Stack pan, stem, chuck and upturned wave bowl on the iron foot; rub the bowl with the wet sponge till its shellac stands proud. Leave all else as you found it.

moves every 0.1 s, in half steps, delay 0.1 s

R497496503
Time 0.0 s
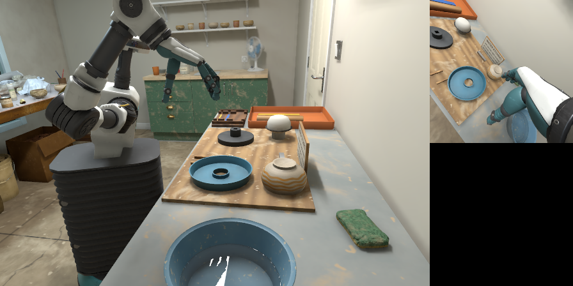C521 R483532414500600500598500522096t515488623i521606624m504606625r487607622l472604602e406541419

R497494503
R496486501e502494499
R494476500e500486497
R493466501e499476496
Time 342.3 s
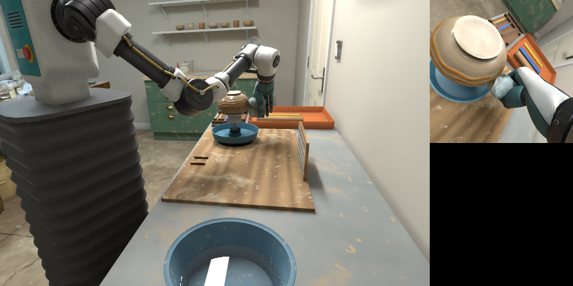C521 R541572510503598480493521598000t517546622i522559625m504556625r487551622l472554609e480540451

R464504597500452506500
R475502542498476504500
R505500466498514501500
R518500411500540497500
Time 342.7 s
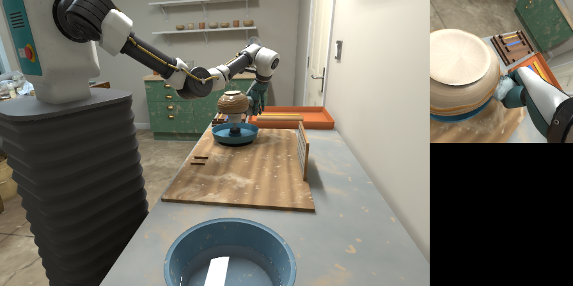C521 R537574524503598479472521594000t517546622i522559625m504556625r487551622l472554609e480533471

R502498398502546499500
R496496459502520499500
R505494543500480497500
R494486597502456496500
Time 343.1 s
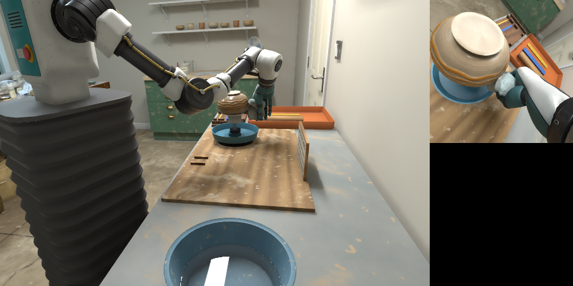C521 R540574512500598480488520597000t517546622i522559625m504556625r487551622l472554609e480537458

R470478607500450494500
R481476548501476492500
R515478469502514487500
R526480407504540486500
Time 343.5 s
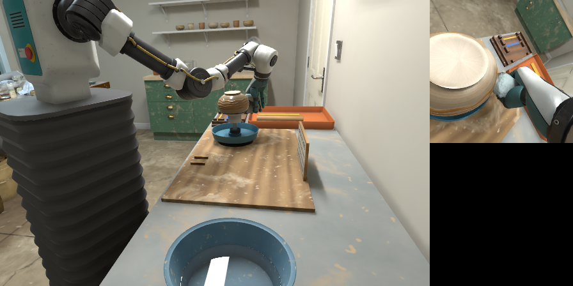C521 R538571525508598480471521593000t517546622i522559625m504555625r487551622l472554609e479533471

R510476394504546486500
R499466459504518486500
R499456548503482485500
R485452600503460485500
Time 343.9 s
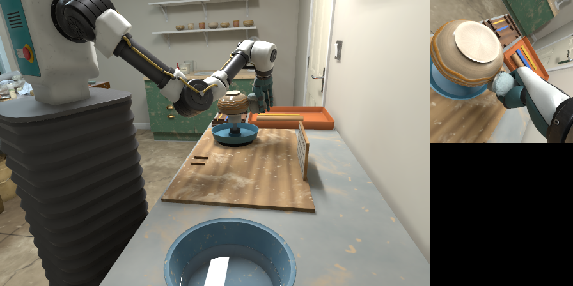C521 R542566511515597482492520598000t517546622i522559625m504556625r487551622l472554609e480540451

R461458596503456485500
R463474561501466489500
R475486524500482494500
R490492503502494499500
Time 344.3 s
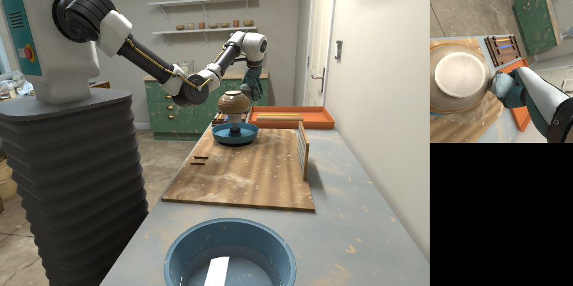C521 R536559529528595488468521593000t517546622i522559625m504555625r487551622l472554609e476538468

hold
hold
hold
R494498502500498500500
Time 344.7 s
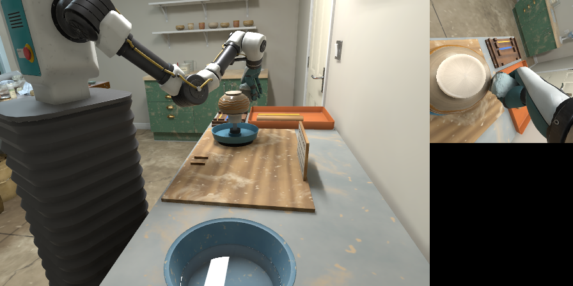C521 R536559528528595489468520593000t517546622i522559625m504555625r487551622l472554609e476538468

hold
hold
hold
R515484505503504503500
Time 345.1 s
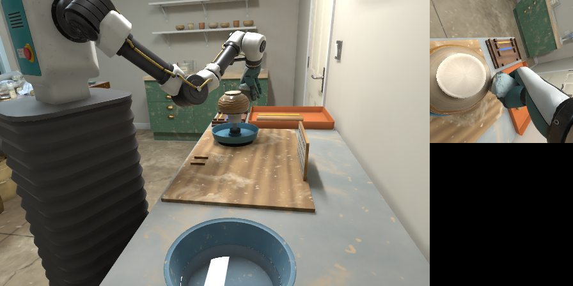C521 R536559528528595489467520592000t517546622i522559625m504555625r487551622l472554609e476538468

R532476507505510506500
R541478480512524514500
R540494445518536521500
R538516418520546523500
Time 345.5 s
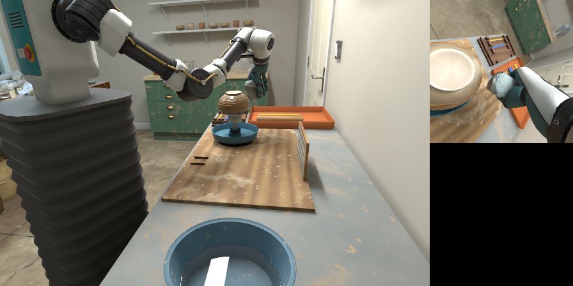C521 R543556525517598493481510598000t517546622i522559625m504556625r487551622l472554609e482534462

R533538409517548520500
R527556406511548516500
R523564407508546512500
R515566410504540507500
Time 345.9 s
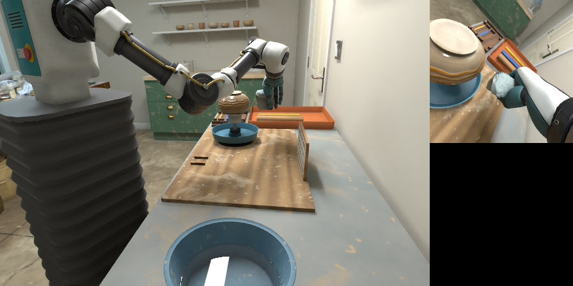C521 R550568505503600499515500599000t517546622i522559625m504555625r487551622l472554609e484536436

R511566414501536504500
R507560428501528502500
R504556446500520500500
R502552469500512500500
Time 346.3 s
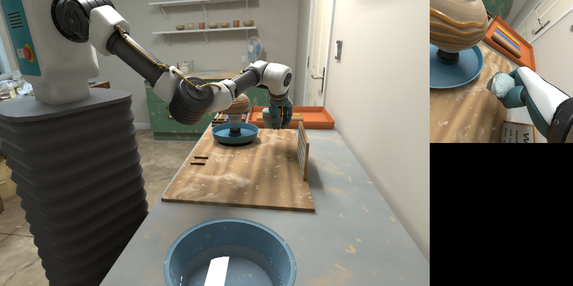C521 R552580491500600500534500594000t517546622i522559625m504555625r487551622l472554609e481536421

R500554484500506500500
R499548496
R497538500
R497524503
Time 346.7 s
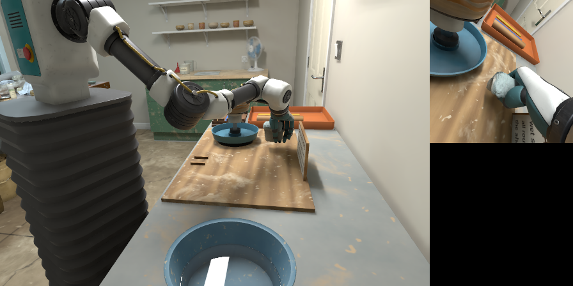C521 R552591487500600500538500592000t517546622i522559625m504555625r487551622l472554609e478538420

R496514501
hold
hold
R498496501
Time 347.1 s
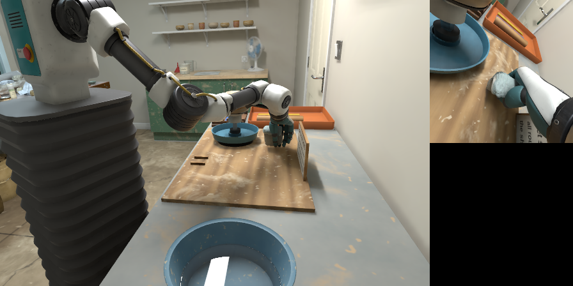C521 R552594488500600500538500592000t517546622i522559625m504555625r487551622l472554609e477540422

hold
Rt502520490i498484494m500493497r500501500
Rt500500501i499502500m499510502r499516503l496515502
Rt497463505i499537499m499543500r498548500l494540498
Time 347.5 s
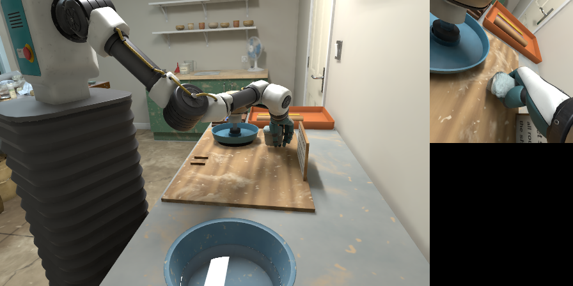C521 R552594488500600500538500592000t517545622i522560626m504558626r487556623l471557610e478540422

Rt497436496i499554493m500557494r499562492l500558484
Rt497435489i499552487m501549489r501545490l504545481
Rt497452480i499535483r502521492
Rt498470480i499517490m501513493r502510494l502507493
